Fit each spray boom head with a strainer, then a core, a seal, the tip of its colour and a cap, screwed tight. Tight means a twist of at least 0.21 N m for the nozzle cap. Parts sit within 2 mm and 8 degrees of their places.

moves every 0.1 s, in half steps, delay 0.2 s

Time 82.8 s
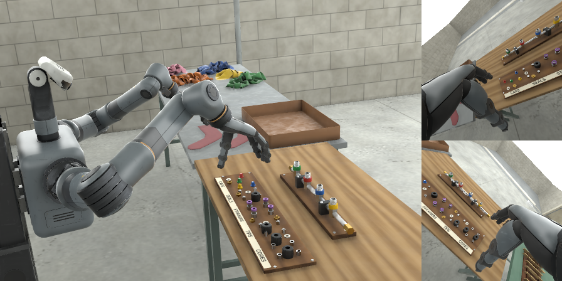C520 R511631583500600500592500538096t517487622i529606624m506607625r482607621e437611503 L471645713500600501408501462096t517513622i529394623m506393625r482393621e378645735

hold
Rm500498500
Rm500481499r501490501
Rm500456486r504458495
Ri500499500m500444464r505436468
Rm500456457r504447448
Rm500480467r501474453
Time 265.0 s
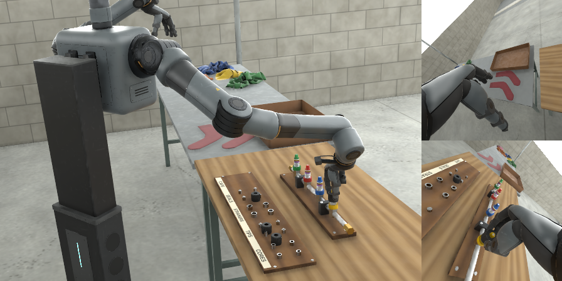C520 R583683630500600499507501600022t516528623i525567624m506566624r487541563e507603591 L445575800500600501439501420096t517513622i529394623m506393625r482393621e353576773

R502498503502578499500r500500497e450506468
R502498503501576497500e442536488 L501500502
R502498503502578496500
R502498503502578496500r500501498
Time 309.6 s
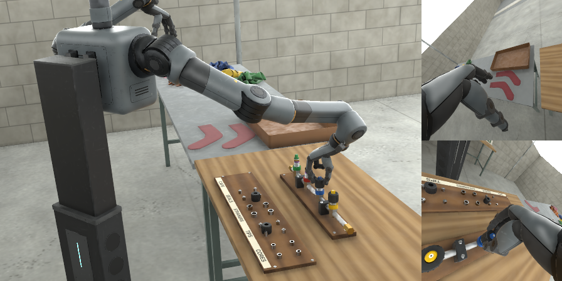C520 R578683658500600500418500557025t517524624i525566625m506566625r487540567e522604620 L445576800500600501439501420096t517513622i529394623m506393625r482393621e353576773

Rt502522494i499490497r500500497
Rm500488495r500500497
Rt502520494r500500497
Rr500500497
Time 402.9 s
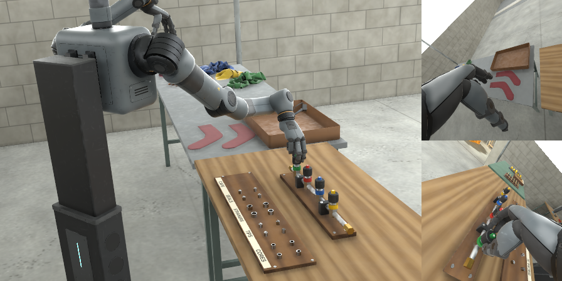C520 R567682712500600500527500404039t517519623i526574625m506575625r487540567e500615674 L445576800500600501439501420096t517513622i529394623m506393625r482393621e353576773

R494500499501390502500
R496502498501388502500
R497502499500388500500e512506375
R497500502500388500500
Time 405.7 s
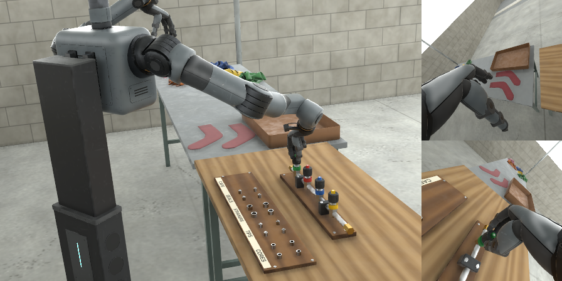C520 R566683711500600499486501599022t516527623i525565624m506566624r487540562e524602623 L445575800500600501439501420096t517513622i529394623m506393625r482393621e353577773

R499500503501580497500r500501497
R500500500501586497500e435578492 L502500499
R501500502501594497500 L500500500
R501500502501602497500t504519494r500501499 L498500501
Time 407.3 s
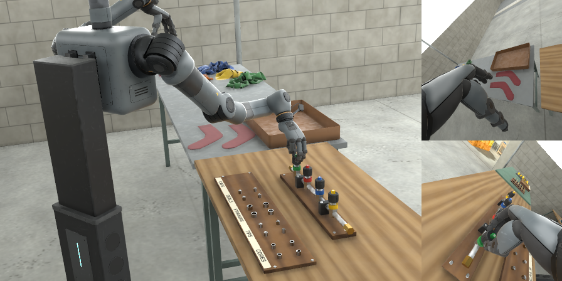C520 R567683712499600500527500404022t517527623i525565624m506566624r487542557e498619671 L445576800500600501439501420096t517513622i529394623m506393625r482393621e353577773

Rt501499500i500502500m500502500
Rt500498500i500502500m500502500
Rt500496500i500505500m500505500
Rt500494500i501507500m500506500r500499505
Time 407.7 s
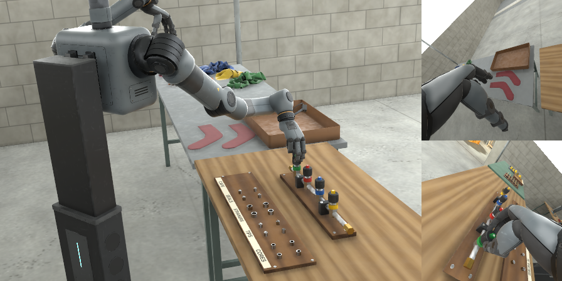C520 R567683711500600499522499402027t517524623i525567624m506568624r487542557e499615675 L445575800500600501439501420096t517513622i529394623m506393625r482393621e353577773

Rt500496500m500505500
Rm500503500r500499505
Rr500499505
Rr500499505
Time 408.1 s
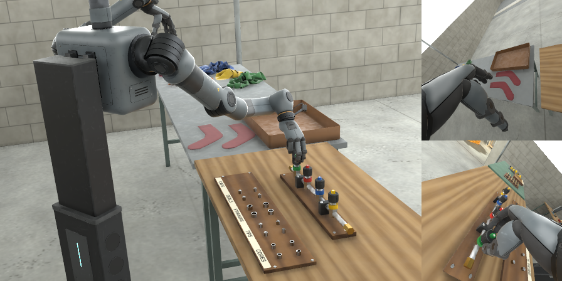C520 R567683712500600499522499402038t517519623i526574624m506574625r487541561e499615675 L445576800500600501439501420096t517513622i529394623m506393625r482393621e353577773

hold
hold
R502500499502454499500e489546443
R500500500501408502500
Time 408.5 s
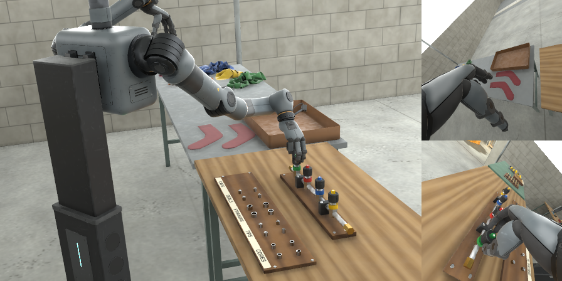C520 R567683712500600499522499403039t517519623i526574624m506574625r487540566e499616675 L445575800500600501439501420096t517513622i529394623m506393625r482393621e353577773

R494500499501392502500
R496498498500390500500e492546374 L500498493
R498500497500390500500
R497502502501388502500 L501500502
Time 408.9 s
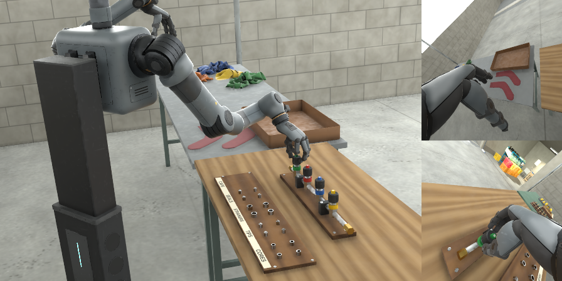C520 R567683712500600500577500436039t517519623i526574624m506574625r487540567e496627657 L445575800500600501439501420096t517513622i529394623m506393625r482393621e353576773

R498502504501388502500e520492384
R498500501500390500500
R499498498501390502500
R499498498502390503500e555440423
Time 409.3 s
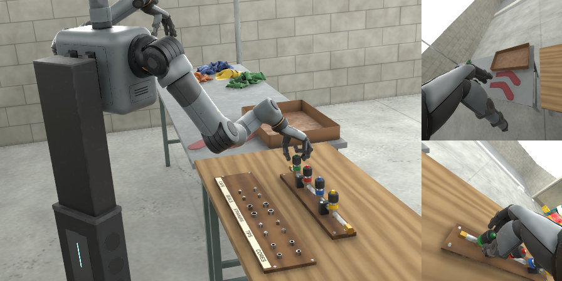C520 R566683712500600499599500516039t517519623i526574624m506574625r487540567e498630631 L445576800500600501439501420096t517513622i529394623m506393625r482393621e353577773

R502498499504398502500
R504498499503408501500 L500500500
R504498499501416502500
R505498497501422502500
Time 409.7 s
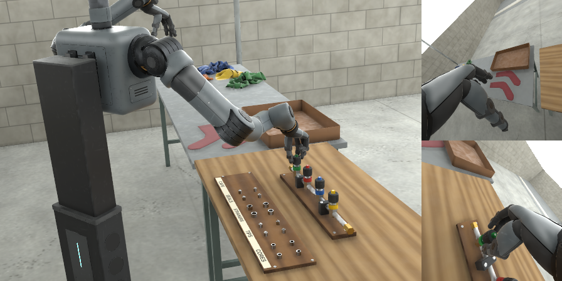C520 R565683712501600499557500582039t517519623i526574624m506574625r487540567e509618615 L445575800500600501439501420096t517513622i529394623m506393625r482393621e353577773

R506496498501424502500
R506496498499422503500t500505500i500496500m500495500
R503494501499418503500
R501494502502414503500m500495500
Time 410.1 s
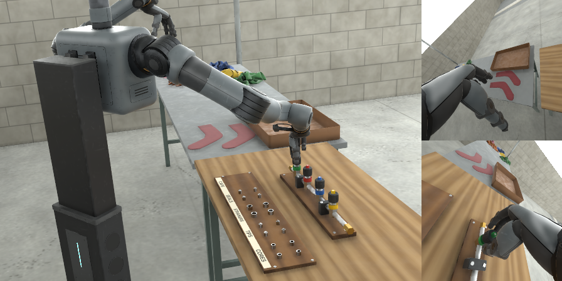C520 R566683711501600499500501600039t517519623i526574624m506574625r487540567e521603616 L445575800500600501439501420096t517513622i529394623m506393625r482393621e353577773

R502496503501408504500t499503500i500496500m500495500
R501496504499408503500t499503500m500500499
R498494504499440503500i500496501m500501500
Rt500500501i500496500
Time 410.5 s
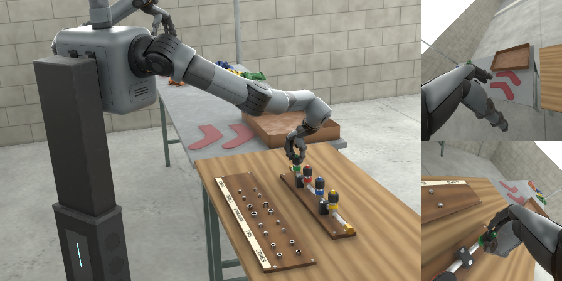C520 R566683711501600500438500578028t517524623i526569624m506568625r487540567e525603634 L445575800500600501439501420096t517513622i529394623m506393625r482393621e353576773

R500496500500502500500t500499500i500496500
R501496497500514500500i499494500
R502500499500550500500
R503500501499586498500t500508499i500497499m500497499
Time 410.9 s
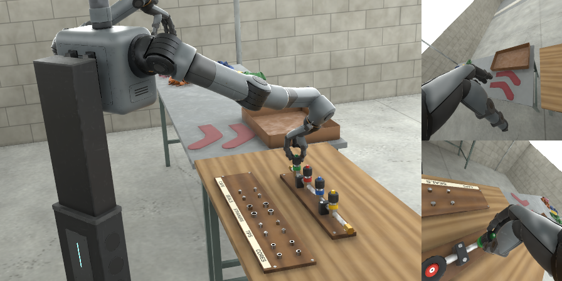C520 R566683711500600501426500568028t517523624i525565625m506570625r487540567e525602644 L445575800500600501439501420096t517513622i529394623m506393625r482393621e353576773

R502498499500594500500t502521495i499492497m500491497r500500498
R503498498502588499500t503533489i499486494m500485494r500500497
R503500501502582499500t505534487i498481493m500485494
R502498503502576499500t504533487i498479492m500484494r500500497
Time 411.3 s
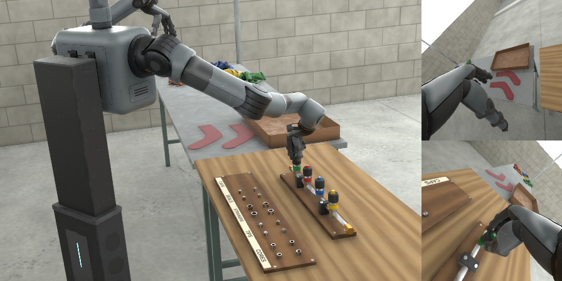C520 R566683711500600499477501597023t516527623i525565625m506568624r487540566e523603625 L445575800500600501439501420096t517513622i529394623m506393625r482393621e353577773

R502498503502572499500r500500497e473526465
R502498503502576499500
R503498501502584499500t505533486r500500497 L503500498
R504498499501590497500
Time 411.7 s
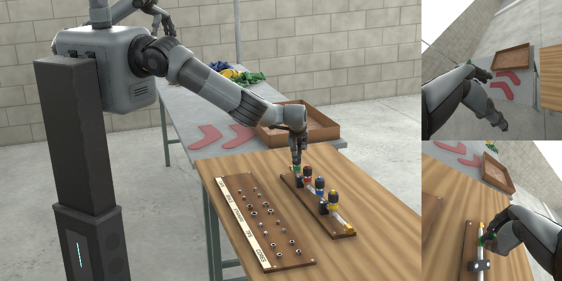C520 R565683712499600499533501594021t516528623i525564625m506567624r487540562e520605614 L445576800500600501439501420096t517513622i529394623m506393625r482393621e353577773

R504500499501600497500
R503500498499608496500m500484493r500501498
R505498497498610497500
R504498495499610498500e469532595
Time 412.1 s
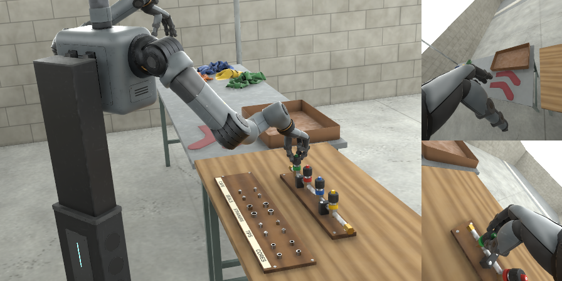C520 R566683712499600500587501549021t516528623i525564625m506567624r487540559e506621617 L445575800500600501440501420096t517513622i529394623m506393625r482393621e353577773

R504498495499610498500r500501498
R503498493499608498500
R502498492499608498500
R502498492497610499500
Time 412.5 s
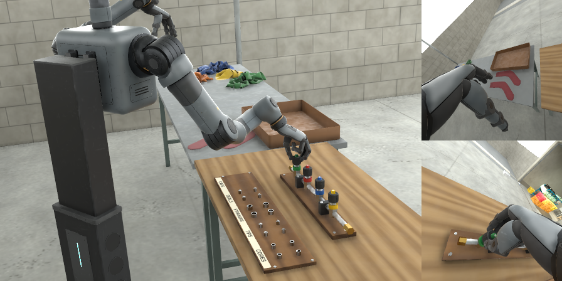C520 R567683713499600501595501467021t516528623i525564625m506567624r487542557e498630638 L445576800500600501440500420096t517513622i529394623m506393625r482393621e353576773

R500498493497608499500
R500498493497600499500t503528490i499485495m500488495r500501500
R497496495498564501500t501511497i500494498m500495498
R497496495500524500500t500499500i500501500m500501500r500499500
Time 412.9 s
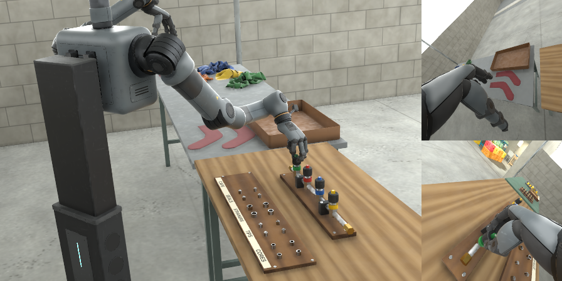C520 R567683712500600500541500409021t517528623i525563625m506566624r487542556e497623665 L445576800500600501439500420096t517513622i529394623m506393625r482393621e353576773

R495498496t500499500i500501500m500501500r500499500 L495496496
Rt500499500i500502500m500502500
Rt500499500i500502500m500503500 L494498499
Rt499497499i501505499m500505500r500500501
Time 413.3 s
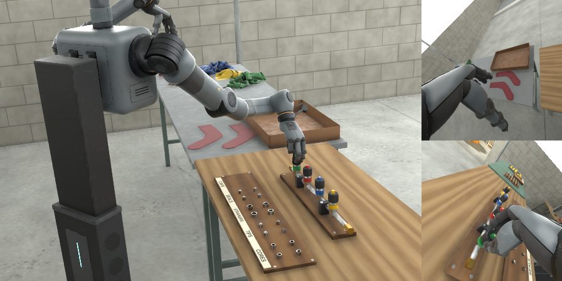C520 R567683711500600500521500402026t517524624i525566625m506568624r487542556e499616674 L445575800500600501439501420096t517513622i529394623m506393625r482393621e353576773

R503500501t499494499i501509499m500507500r500499505
Rt500495500i501508500m500505501r500498506 L502500499
Rt500497500i500504500m500502500r500498506
Rt500500501r500500506
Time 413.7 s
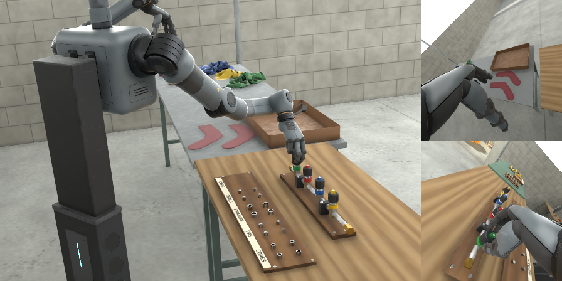C520 R567683711500600500522500402037t517520623i526573624m506574624r487541559e499616674 L445576800500600501439501420096t517513622i529394623m506393625r482393621e353576773

hold
hold
Rm500500501r500500501
hold
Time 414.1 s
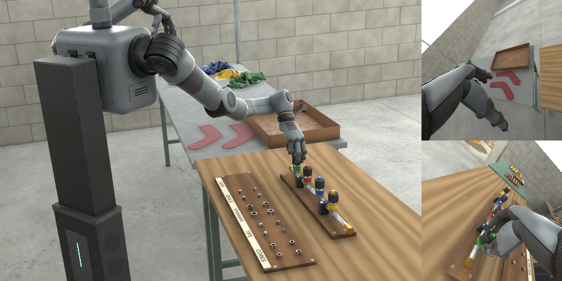C520 R567683711500600500522500402039t517519624i526575624m506574624r487540566e499616674 L445575800500600501439501420096t517513622i529394623m506393625r482393621e353576773

R500500500500494500500
R502500499500460500500e493538452
R500500500500418500500
R496500498500398500500 L501498497
R496500498500394500500
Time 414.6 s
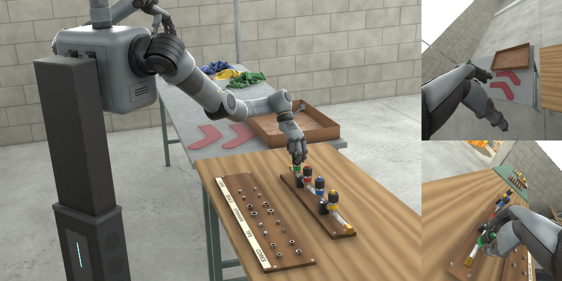C520 R567683712500600500535500406039t517519624i526575624m506574625r487540566e499619670 L445576800500600501439501420096t517513622i529394623m506393625r482393621e353577773

R499500498500392500500e503526376
R498500501501390502500
R497502502501390502500 L498502501
R498502501500392500500e529476395
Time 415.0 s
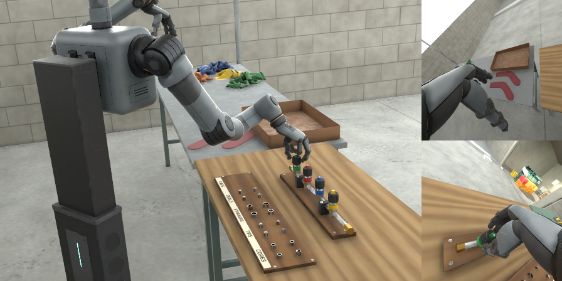C520 R567683712500600500591499460039t517519624i526575624m506574625r487540566e497630644 L445575800500600501439501420096t517513622i529394623m506393625r482393621e353576773

R500500500501392502500
R502498499501392502500
R502498499501398502500
R502498499502404503500t500501500m500499500
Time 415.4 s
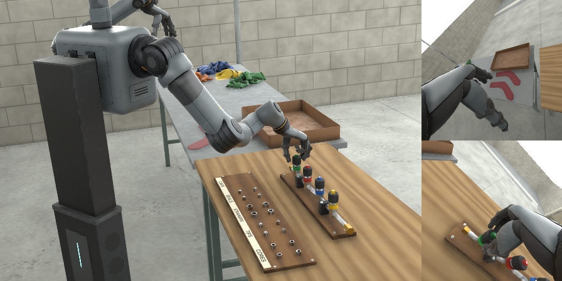C520 R566683712500600499591500541039t517519624i526575624m506574625r487540566e503625621 L445576800500600501439501420096t517513622i529394623m506393625r482393621e353577773

R504496499502412503500t500506500i500496501m500494500 L501500502
R508496497501422502500
R508496497501428502500t500506500i500496501m500494500
R506496498501428502500t500505500i499494500m500499500
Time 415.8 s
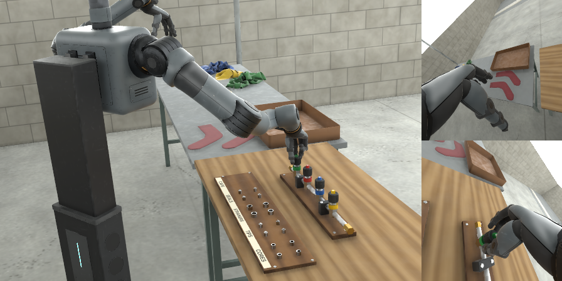C520 R565684712500600499539501592037t517520624i526574624m506573625r487540566e516610613 L445575800500600501439501420096t517513622i529394623m506393625r482393621e353577773

R504494499501424502500t500505500i499493500
R501494502501426502500t500505499i499492499
R501494502501454502500t500506498i500495498m500495498
R502496503501486502500t501520494i499491497m500489496r500500498
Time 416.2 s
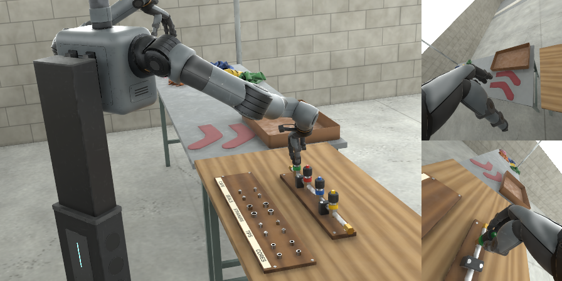C520 R566683711501600499484501599026t517526624i525568625m506570625r487540566e524602621 L445576800500600501439501420096t517513622i529394623m506393625r482393621e353577773

R504496502500502500500t503533487i499486495m500484494r500500497
R504496502500512500500t503536485i499485495m500484494
R505496504499540498500i499485495m500483493r500500497
R505496504499566498500i499485495r500500497
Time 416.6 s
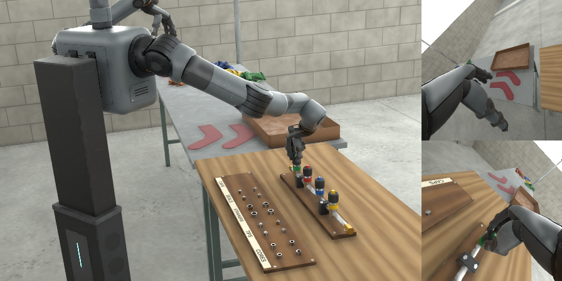C520 R565683711500600500465500594021t518528624i525564624m506567624r487540565e524602626 L445576800500600501439501420096t517513622i529394623m506393625r482393621e353577773

R505496504501578497500m500482493e477516446
R505496504501580497500t504534485r500500497e456548455
R507496503503578498500
R507496503503580498500e441566491
